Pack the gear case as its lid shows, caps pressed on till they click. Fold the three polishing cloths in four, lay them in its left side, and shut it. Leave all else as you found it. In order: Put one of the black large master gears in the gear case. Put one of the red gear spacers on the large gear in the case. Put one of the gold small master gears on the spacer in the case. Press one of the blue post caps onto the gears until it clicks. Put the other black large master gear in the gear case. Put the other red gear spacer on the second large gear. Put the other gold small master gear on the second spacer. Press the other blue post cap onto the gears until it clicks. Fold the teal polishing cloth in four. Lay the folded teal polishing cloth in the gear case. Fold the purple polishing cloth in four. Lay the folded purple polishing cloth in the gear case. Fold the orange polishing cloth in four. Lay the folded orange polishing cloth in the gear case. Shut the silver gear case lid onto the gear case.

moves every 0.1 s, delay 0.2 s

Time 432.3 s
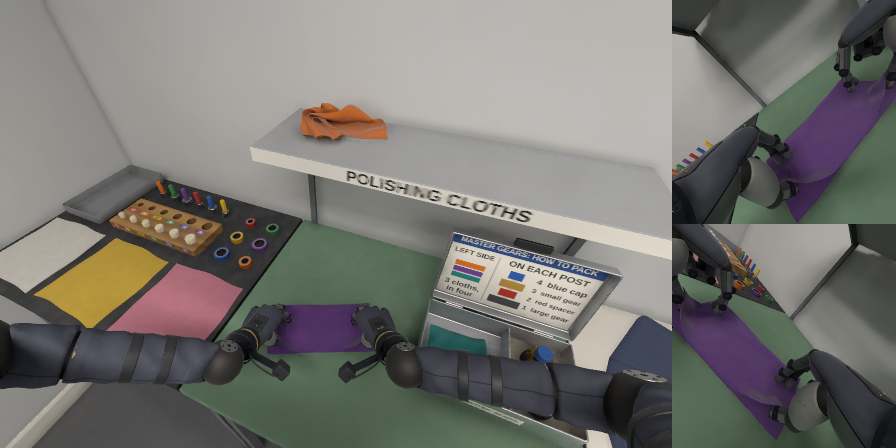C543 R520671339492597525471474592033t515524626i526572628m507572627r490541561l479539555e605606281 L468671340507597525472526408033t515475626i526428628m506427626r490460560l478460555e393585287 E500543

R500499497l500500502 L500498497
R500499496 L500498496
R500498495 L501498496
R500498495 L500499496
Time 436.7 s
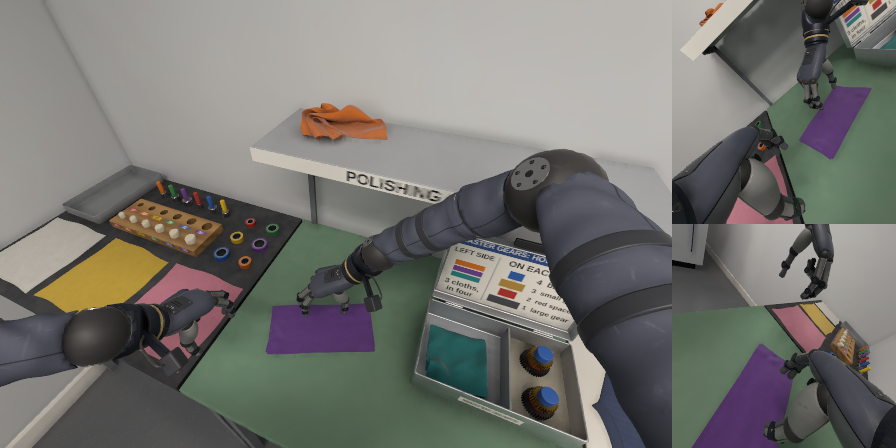C543 R497654345495600500400495500070t515504625i524589625m507590625r490540566l478539559e565547319 L443634322503600508458509409071t515496624i524410625m506410625r490460566l479461559e369554257 E500543

R493517501500499500500e497520500
R495519502500499499500e496523500
R496520500e498523499
R498519500e500520498
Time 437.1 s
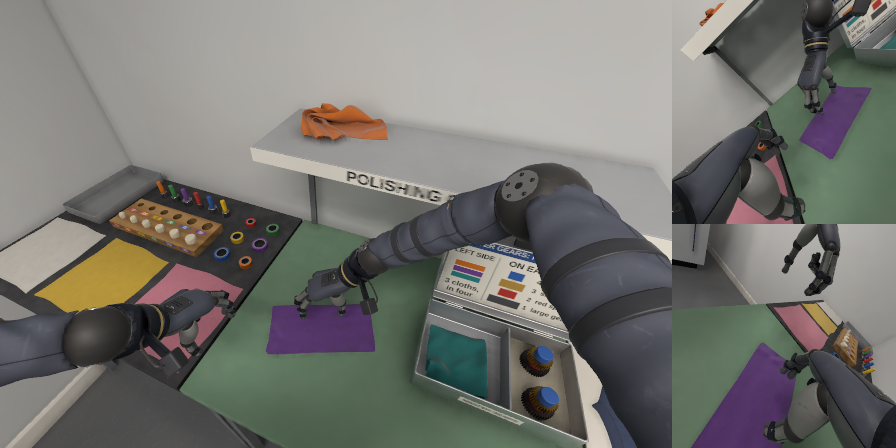C543 R495658345495600500400495499070t515504625i524589625m507590625r490540566l478539559e564553319 L443634322503600508458509409071t515496624i524410625m506410625r490460566l479461559e369554257 E500543

R499516500e501519498
R500514500
R501512500
R500509500
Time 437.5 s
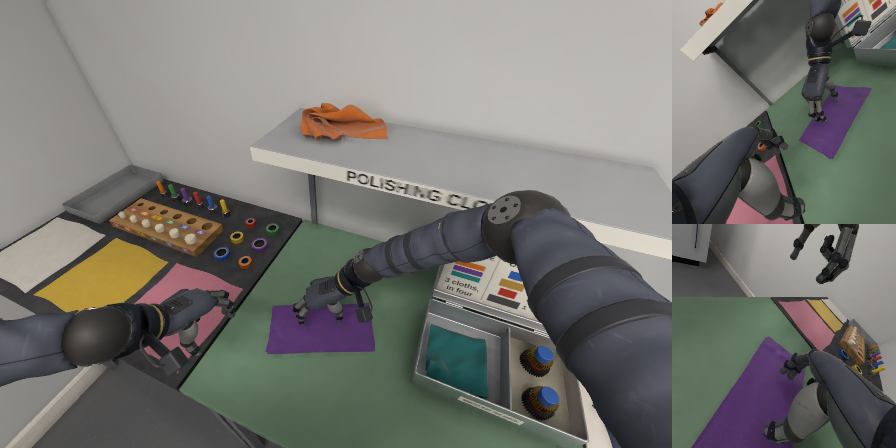C543 R494666346496600500400496498070t515504625i524589625m507590625r490540566l478539559e563562318 L443634322503600508458509409071t515496624i524410625m506410625r490460566l479461559e369554257 E500543

R500504500
hold
hold
R500502500e503505499
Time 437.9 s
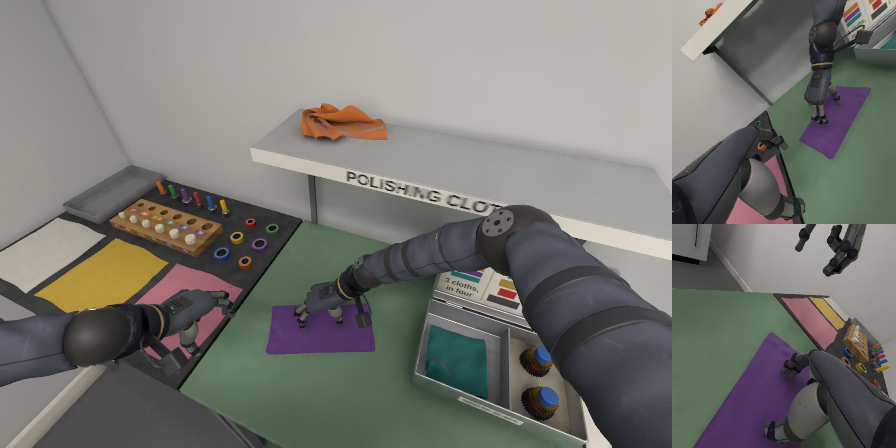C543 R494671346496600500400496498070t515504625i524589625m507590625r490540566l478539559e563566318 L443634322503600508458508409071t515496624i524410625m506410625r490460566l479461559e369554257 E500543

R500504500e503508499
R501505500e502507499
R501504500e502506499
R500504500e503507498
